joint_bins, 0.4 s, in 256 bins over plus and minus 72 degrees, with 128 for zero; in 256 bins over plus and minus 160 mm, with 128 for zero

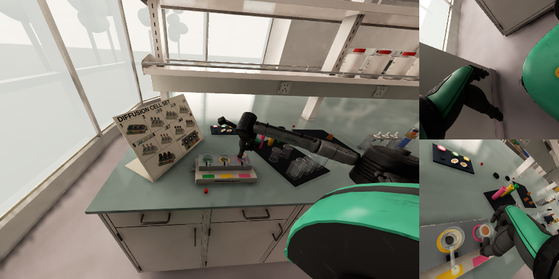R joints 36 79 -32 113 43 -96 94, 453 -462 952, 1 0 -100, 39 -92 0, 26, tips 17 19 107, 17 74 108, 6 44 70, -10 41 61, -21 39 55. L joints -25 9 0 60 3 0 -4, 131 312 419, -13 16 -98, -99 7 14, 96, tips 15 12 123, 21 -106 124, 4 -106 125, -13 -107 122, -28 -104 102. Torso joints 269. Base. Head -32 28. Camera 122 -48 1343, 70 -47 -54, -53 -85 5

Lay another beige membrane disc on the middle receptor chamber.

131 128 131 129 131 124 125 66 128 129 127 128 128 127 128 127 130 128 128 130 128 128 129 128 128 128 128 128 128 128 255 128 128 128 128 128 128 128 128 128 128 128 128 128 128 128 128 128 128 128 128 128
